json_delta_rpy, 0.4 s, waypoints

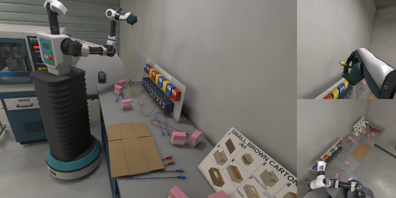R 438 -443 667, 46 -64 -62, -24 -76 61, 0, tips 19 37 105, 19 57 107, 7 43 65, -9 41 58, -20 38 54. Base. Camera -839 -1268 764, 79 39 -47, 49 -87 9

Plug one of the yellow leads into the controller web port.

{"arm": {"position": {"x": -31.8, "y": 2.1, "z": 53.3}, "rotation": {"roll": -3.2, "pitch": -3.1, "yaw": -2.2}, "thumb": {"thumb_x": 2.2, "thumb_y": 23.9, "thumb_z": -17.7}, "index": {"index_x": 5.6, "index_y": -23.8, "index_z": -18.1}, "middle": {"middle_x": 0.0, "middle_y": 0.0, "middle_z": 0.3}, "ring": {"ring_x": -0.1, "ring_y": 0.0, "ring_z": -0.5}, "little": {"little_x": 0.6, "little_y": 0.1, "little_z": 0.1}}, "base": {"forward": -0.1, "left": -0.2, "turn_left": 0.0}}
